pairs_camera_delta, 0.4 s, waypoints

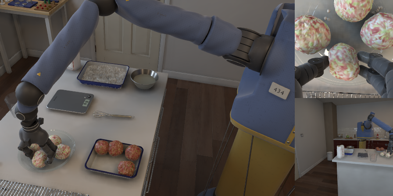R -453 250 1139, -6 78 62, 99 14 -8, 50, tips 0 -37 176, 15 34 178, -15 36 178. Base. Camera 1890, 6 -78 -62

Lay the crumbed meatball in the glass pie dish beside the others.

position x=+0 y=+9 z=+7 rotation rx=-0.2 ry=-0.2 rz=+0.1 grip=-15 thumb thumb_x=+0 thumb_y=+4 thumb_z=+0 index index_x=+0 index_y=-3 index_z=+0 middle middle_x=+0 middle_y=-5 middle_z=+0
